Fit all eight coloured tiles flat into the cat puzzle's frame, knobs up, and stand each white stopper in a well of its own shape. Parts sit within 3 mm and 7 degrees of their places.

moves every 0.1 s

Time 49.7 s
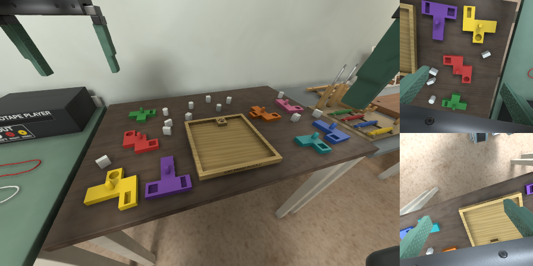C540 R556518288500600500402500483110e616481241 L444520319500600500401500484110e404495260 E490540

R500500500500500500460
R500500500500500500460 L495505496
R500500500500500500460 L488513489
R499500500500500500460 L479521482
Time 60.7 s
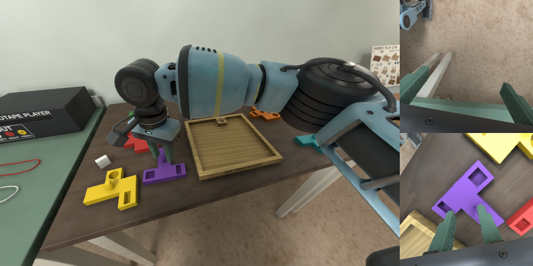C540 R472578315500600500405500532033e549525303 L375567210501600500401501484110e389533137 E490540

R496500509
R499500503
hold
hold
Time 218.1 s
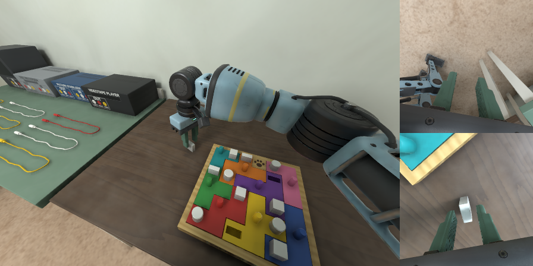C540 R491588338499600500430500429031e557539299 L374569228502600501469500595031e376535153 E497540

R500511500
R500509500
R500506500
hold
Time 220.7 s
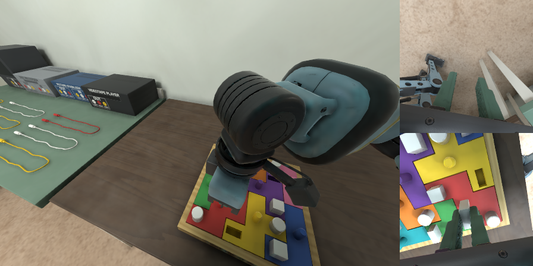C540 R513575284499600501456500410013e589534294 L374569228502600501469500595031e376535153 E497540

R512513468499494499500
R507516481
R504516491499499500500
R501510497
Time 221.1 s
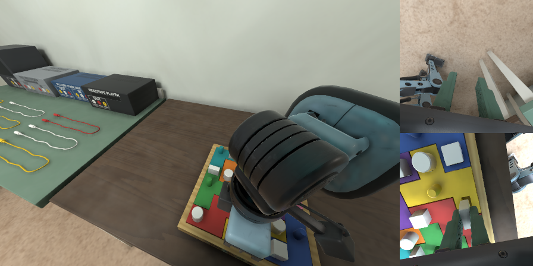C540 R517581272500600500462499407013e590538294 L374569228502600501469500595031e376535153 E497540

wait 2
R500500500
hold
R499501500
R498503500
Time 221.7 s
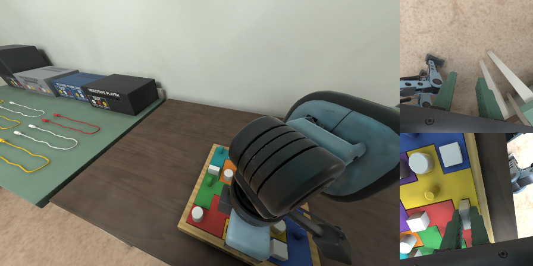C540 R517582271499600499462499407013e590538294 L374569228502600501469500595031e376535153 E497540

R499505500
R500507500500500501500
R500508500
R500509500
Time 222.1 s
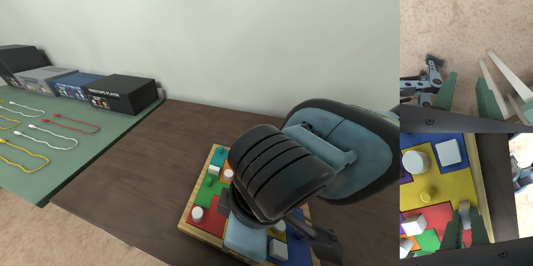C540 R517585271499600499462499407013e590540294 L374569228502600501469500595031e376535153 E497540

hold
hold
R500500500
hold
R500500500500500500518
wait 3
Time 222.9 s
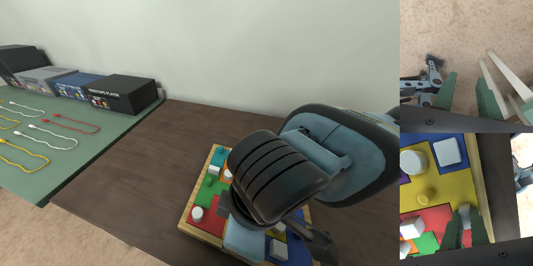C540 R517587271499600499462499407013e591541294 L374569228502600501469500595031e376535153 E497540

hold
hold
R500498500
R502488501e503490499
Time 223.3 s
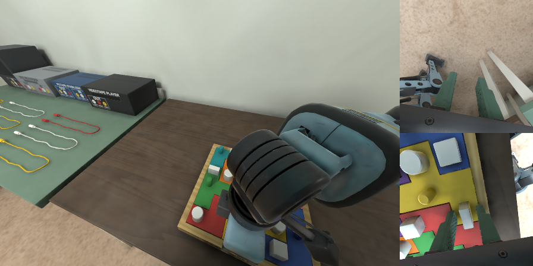C540 R517586271499600499462499407031e591541294 L374569228502600501469500595031e376535153 E497540

R505477503500501500500e506483497
R514472509500505500500e518483492
R526474516500508499500e530487486
R537481521500511499500e542493479
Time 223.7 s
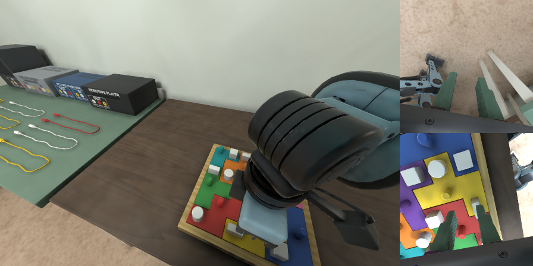C540 R524575275499600500456499410031e598534291 L374569228502600501469500595031e376535153 E497540

R544489524500513500500 Le499502501
R549495524500514500500
R550499523500514500500
R551500520500514499500
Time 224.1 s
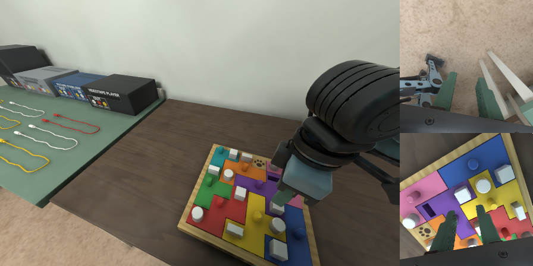C540 R544573286498600500439499421031e619536277 L374569228502600501469499595031e376536153 E497540

R553500517500514499500
R553500514501514500500
R553500512501515500500
R554500508500515499500
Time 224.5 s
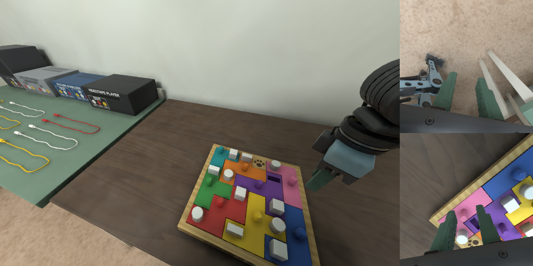C540 R568573292499600500423499436031e634540258 L374569228502600501469499595031e376536153 E497540

R554500504500514499500
R554500500500514500500
R555499497500514500500
R554499494500514499500
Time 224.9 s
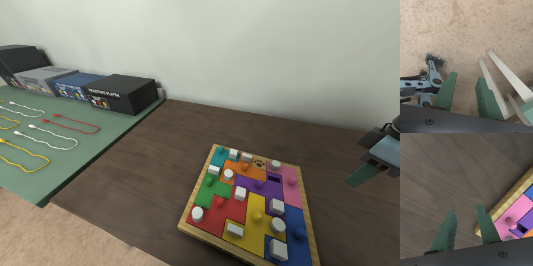C540 R593573292499600500411499455031e643541238 L374569228502600501469500595031e376536153 E497540

R553500491500515499500
R552500487500515500500
R552500484500514500500e505501458
R551500481500514500500e503504460
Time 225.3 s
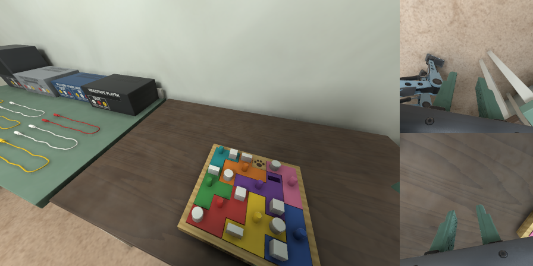C540 R617572287499600500403499476031e646540219 L374569228502600501469500595031e376535153 E497540

R549501478500514500500
R548501475500514499500
R547502473500514499500
R545505471500514500500e493490461
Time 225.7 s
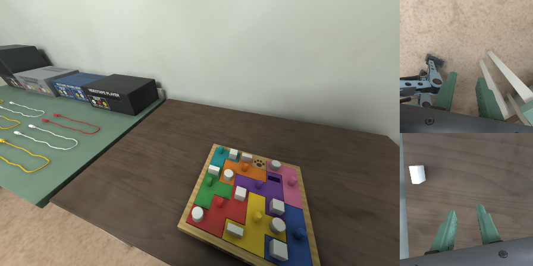C540 R636573277500600500400500495031e645542202 L374569228502600501469500595031e376535153 E497540

R543509470500514500500e491485462
R537514472500512499500
R529519477500510499500
R518521486500506500500
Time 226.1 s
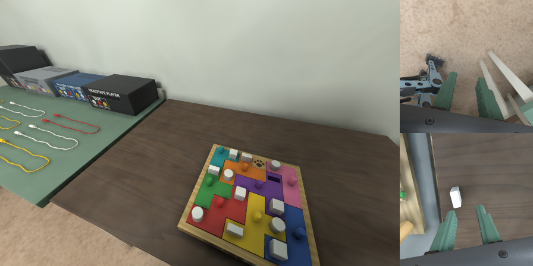C540 R655579263500600500401500516031e641537188 L374569228502600501469500595031e376536153 E497540

R508519493500503500500
R503511498
hold
hold
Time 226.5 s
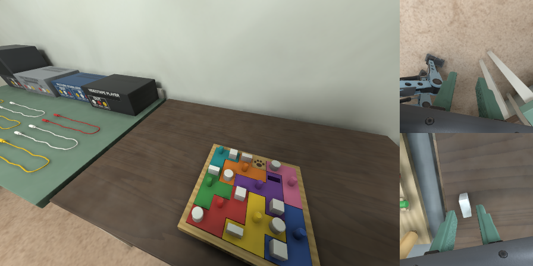C540 R657584261500600500402500518031e641537186 L374569228502600501469500595031e376536153 E497540

R500500500
R500501500
R500505499
R500510498500499500500
R500512498
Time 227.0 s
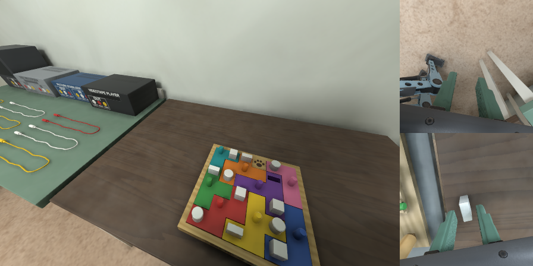C540 R657587261500600500402500517031e641537186 L374569228502600501469500595031e376536153 E497540

R500512499
R500509499
R500506500
R500503500
